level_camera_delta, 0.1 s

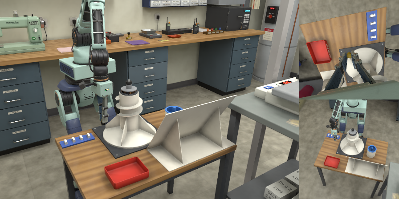R -205 554 1053, -1 100 0, -60 0 80, 16. Base. Camera 737, 1 40 92, 100 -1 0

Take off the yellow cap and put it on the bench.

R486547478499511500484 B500500500
